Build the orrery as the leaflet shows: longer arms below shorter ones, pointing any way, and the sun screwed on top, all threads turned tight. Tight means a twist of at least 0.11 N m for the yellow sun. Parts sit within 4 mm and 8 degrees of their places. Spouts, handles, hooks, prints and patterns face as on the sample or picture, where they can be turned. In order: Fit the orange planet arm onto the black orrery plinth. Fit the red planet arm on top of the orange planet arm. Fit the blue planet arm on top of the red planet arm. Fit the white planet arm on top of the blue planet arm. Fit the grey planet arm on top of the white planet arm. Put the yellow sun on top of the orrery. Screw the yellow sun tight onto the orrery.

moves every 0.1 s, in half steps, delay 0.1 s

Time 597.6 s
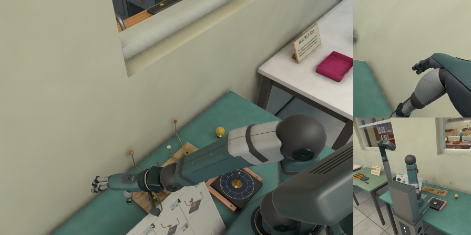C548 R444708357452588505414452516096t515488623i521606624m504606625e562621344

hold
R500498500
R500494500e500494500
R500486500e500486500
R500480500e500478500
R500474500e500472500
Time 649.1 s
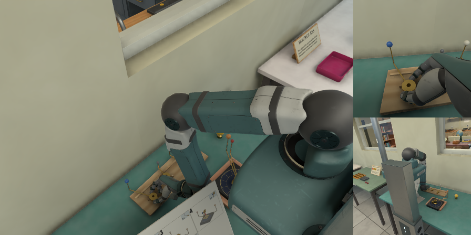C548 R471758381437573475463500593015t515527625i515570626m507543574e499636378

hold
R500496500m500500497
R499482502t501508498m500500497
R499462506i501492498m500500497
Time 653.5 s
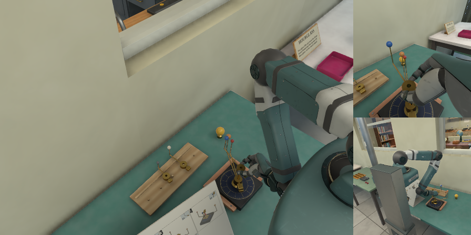C548 R553729393437573524536500593013t515528624i515567625m507545563e559622403

R502520501
R502522501501500498500
R500524500
R500536500
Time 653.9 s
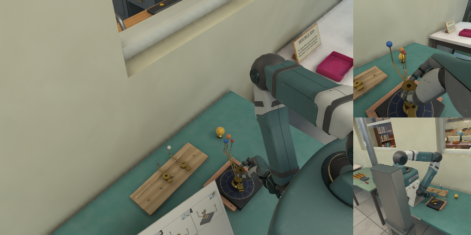C548 R553733393438574524535500594013t515528624i515567625m507545563e560625402

R501546498498500499500
R500546500
R500538500
R501522498
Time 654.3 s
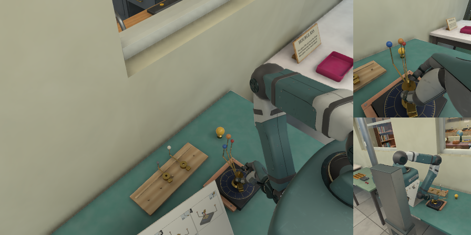C548 R553742394438575523535500594013t515528624i515567625m507545563e560632401

hold
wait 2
Rt501514496i502486496
R502498501t501505499i501495499
R500496500t500499500i500501500
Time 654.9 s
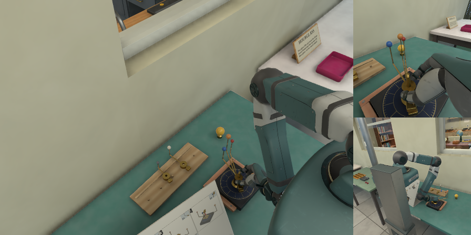C548 R553745393438575523535500594013t515528624i515567625m507545563e560635400

R500492500t500497500i500503500
R500476500t500495500i500505500
R495458501502498501500t500486500i500514500m500499505
R471450511507488500500t500488500i500511500m500498507
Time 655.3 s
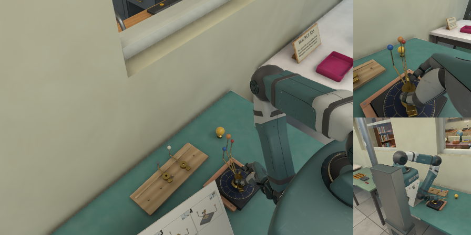C548 R553741393438575523535500594021t515523624i515572625m507545563e560633400

R441452522511478497500t500492500i500506500m500499507
R417472533506472494500t500498500m499500506
R404494539499470490500
R402514543494472487500m500501503
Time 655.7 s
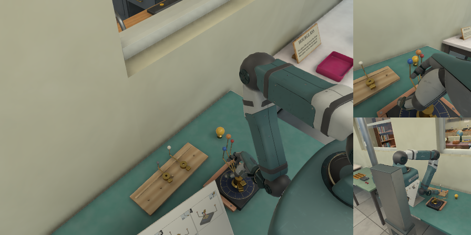C548 R540734399437576517520494598034t515513624i515581625m506543572e551622400

R404526546492476486500
R406532547491480488500m500500501
R410536548492484491500
R417538547495490497500
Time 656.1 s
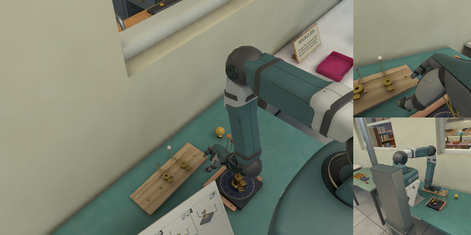C548 R519740408443582502503499600034t515513624i515581625m506544574e541613395

R427536546499494502500
R447528536500498504500
R465518524501500505500
R484508512
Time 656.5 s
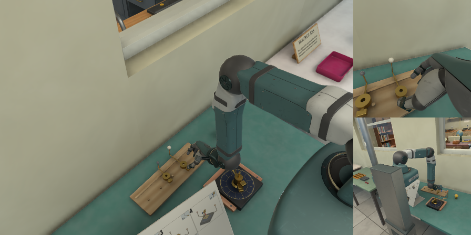C548 R505747416442582499499501600034t515513624i515581625m506543574e537617391

R495502504
hold
hold
R493520500t500505500i500495500
R484538500500498500500
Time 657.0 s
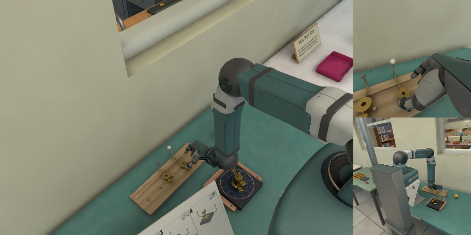C548 R504748417441581499499500600034t515513624i515581625m506543574e536619391

R486540501t500505500i501495500
R493534500t500504500i501495500
R500526500500500500500t500504500i500495500
R501516498t500504500i500495500
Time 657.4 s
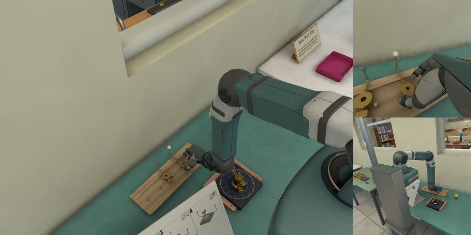C548 R501756418441581498498500600026t515519624i515575625m506543574e536627389

R500506500t500504500i500495500
Rt500504500i500495500
Rt500504500i500495500
Rt500505500i500499500
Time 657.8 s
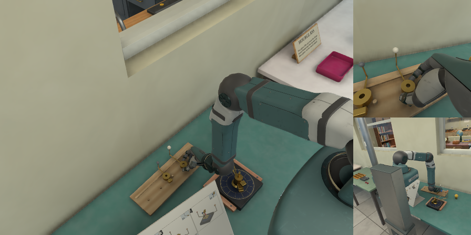C548 R501758417441581498498500600018t516523625i515569626m506543574e537629388

Rt500502500i500501500
Rt500506498i501493498m500500499
Rt500511497i501485496m500500497
Rt501516495i502481494
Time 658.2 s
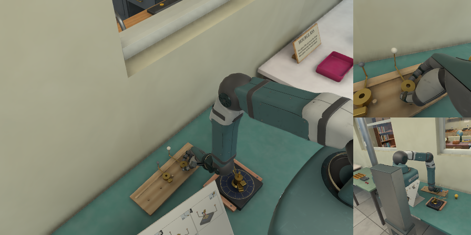C548 R501758417441581498498500600015t516526624i516568625m506543574e537629388

R500496500t501509498i501489498m500500497
R503482499t500507498i501492498m500500497
R505464499m500500497
R522446490500502500500m500500497
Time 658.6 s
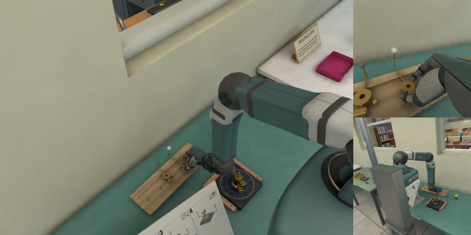C548 R501756417441581498498500600014t515526624i515566625m506544570e537628388

R544436479500506500500
R563436471500508500500t501510498m500500497
R571442465502510501500t502512498i502490498m500500497
R577450463500510500500t502514497i502488497m500500497
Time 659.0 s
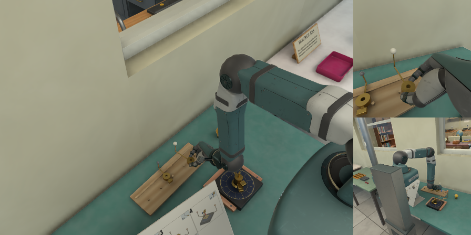C548 R508745415441581500500500600015t515525624i515565625m506544567e538616392

R579454463500512500500t502515497i502485496m500501498
R583458460500514500500t502516496i502483495
R584462458500514500500t502518495i503481494m500501499
R584468458500516500500
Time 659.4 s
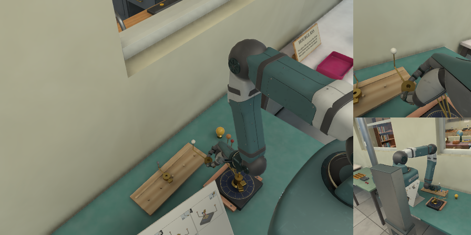C548 R527734406441581506510500600014t515526624i515566625m506544564e543609397

R586474459500518500500
R583482460500520500500
R575492462500520500500
R553508473500514500500
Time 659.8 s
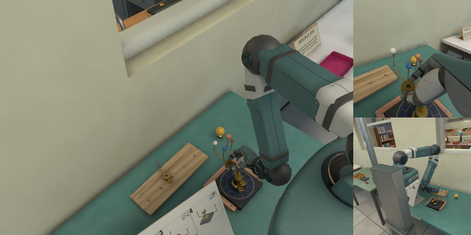C548 R543728398443581512521500598014t515526624i516565625m506545563e553611402

R530518485500508500500
R512516495500504500500
hold
R502500501
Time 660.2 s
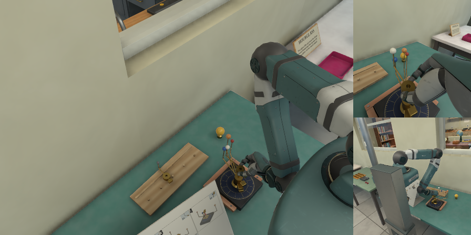C548 R553730393444581517530500595014t515526624i516565625m506545563e559617404

hold
hold
R501506503499498497500
R500514504500498496500
R501518503
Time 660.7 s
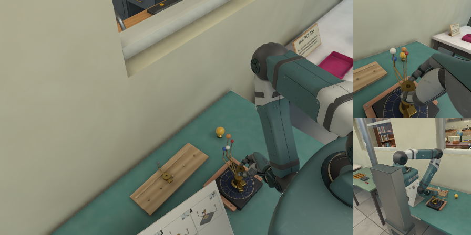C548 R553731394444581517529500596014t515526624i516565625m506545563e559618404

R500518500
R500526500
R500534500
R501534498t503518495
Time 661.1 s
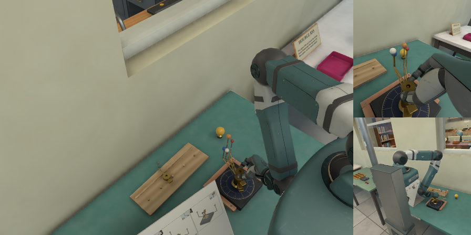C548 R553736394445582517529500596014t515526624i516565625m506545563e559621403

R500530500
R500518500
hold
hold
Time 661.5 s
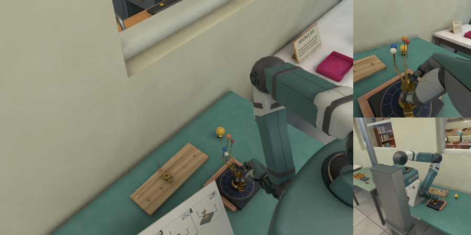C548 R553742394445582517529499596014t516526624i516565625m506545563e560627402

Rt502514496i502486496
R500498500t500505499i500495499
R500496500t500499500i500501500
R500490500t500497500i500503500
R500474500499498497500t500495500i500505500
R495458501501492494500t500487500i500515500m500499505
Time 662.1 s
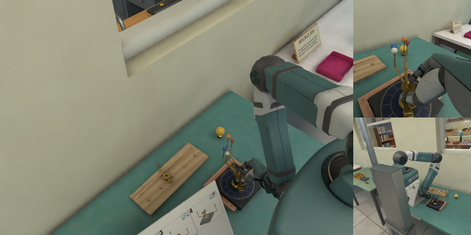C548 R554741394445582517529500596018t515524624i515567626m506545563e560626402

R476450502503482488500t500490500i500512500m500498507
R455450506502472485500t500494500m500498507
R439462509503466483500m500500506
R431478508503464483500m500501504
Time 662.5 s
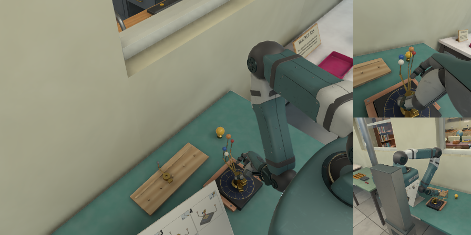C548 R549731395450586511517497599033t515513624i515580626m506543570e555613403

R428492509502466485500m500501503
R425500510502466485500
R426506508501466482500
R429510507502466480500
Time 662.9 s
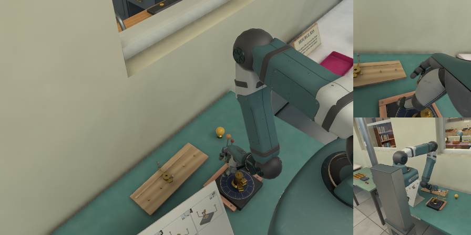C548 R534729396459591501490494599035t515513624i515581626m506544574e543602397

R433512508504466481500
R436516507504466481500
R439518506504468481500
R441520505504468481500
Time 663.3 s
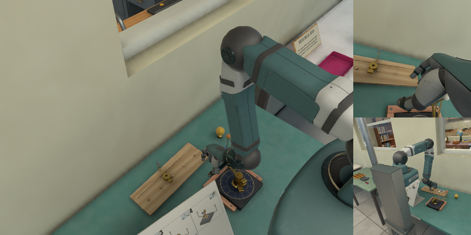C548 R521732398474596495465495593035t515513624i515581626m506544574e535597391

R444520505505468480500
R445522503505466480500
R448522502505468480500
R452522503504468481500
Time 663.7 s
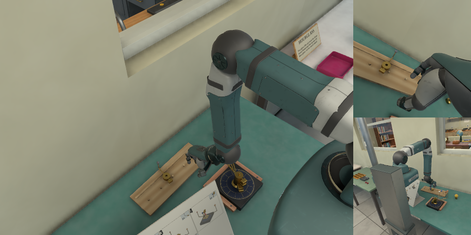C548 R510736399488599493445499584035t515513624i515581626m506544574e530597386

R453524501506468482500
R453524501506466482500
R452524500506466482500
R453524498506466482500
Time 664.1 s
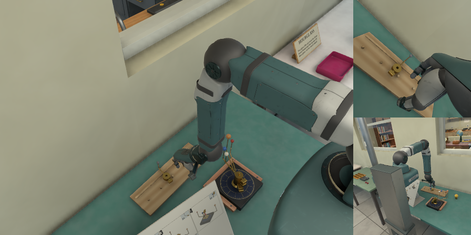C548 R499742400505600497425506565035t515513624i515581626m506544574e525600381

R455522497505470487500
R460518498503476490500
R476512498501486494500
hold
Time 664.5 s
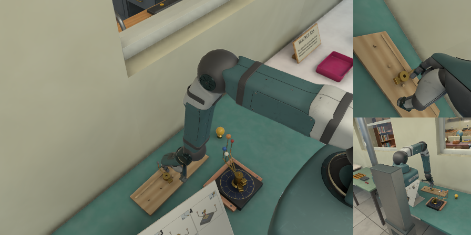C548 R491746400515599502414512549035t515513624i515581626m506544574e522604378

hold
hold
R501510498
R501522498
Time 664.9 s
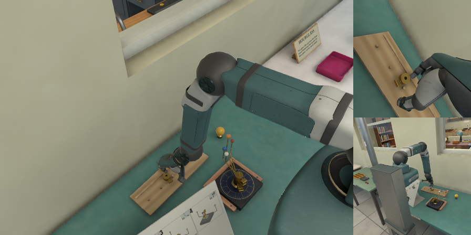C548 R490747400517598503412514546035t515513624i515581626m506544574e522605377

R500526500
R500522500
R500518500
R500512500
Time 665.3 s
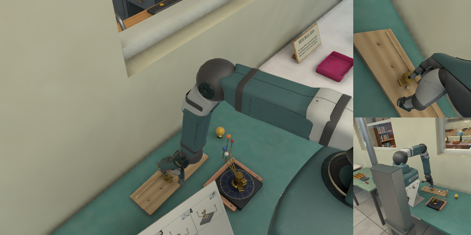C548 R490752400517598503412514546035t515513624i515581626m506544574e522609377

R500506500
R501502498
R504502493
R506502490
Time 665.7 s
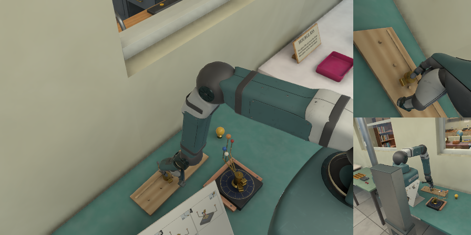C548 R489754400517598503412514546034t515513624i515581626m506544574e522611377

R507500488500498500500
R507500488i500499500
R507500488
R507500488i500498500
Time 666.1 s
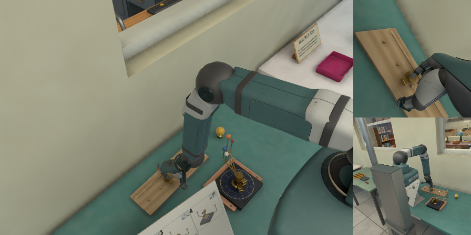C548 R491754397517599504412513545035t515513624i515581625m506544574e521611376

hold
R502500497
R501494498
R500486500500498500500
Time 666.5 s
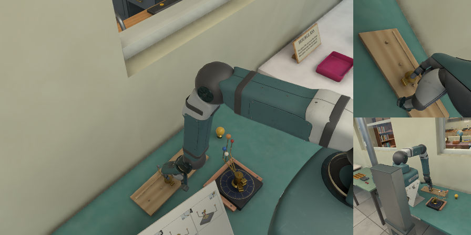C548 R492754396517599503412513545034t515513624i515580625m506544574e521610376

R495482501506490501500
R491482504512482503500i500501500
R488486505517478503500
R486492504520476502500
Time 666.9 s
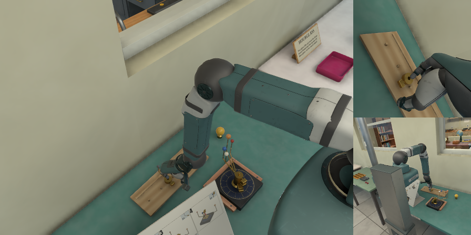C548 R491750396516598509409511540034t515513624i515580625m506544574e520608376

R485494505521476503500
R485496505523476504500
R486496504523476504500
R486496504522476501500
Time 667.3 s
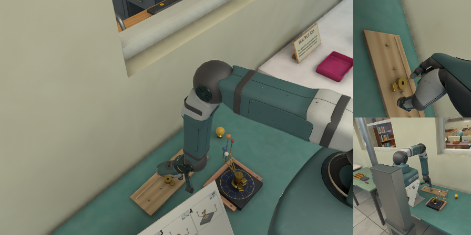C548 R488749398511596525404505526034t515513624i515580625m506544574e519609374

R486496504521480500500
R489496503517484503500
R495498501511490502500
hold
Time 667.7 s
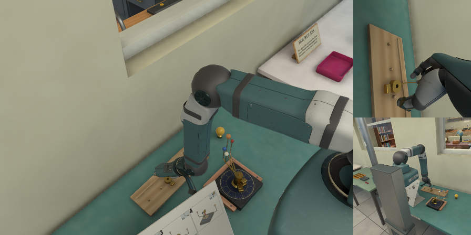C548 R485748399505591541401501510034t515513624i515580625m506544574e519610373

hold
R501520498507494500500t500505500i500495500
R501540498516486500500
R502544497518484501500t500505500i500495500
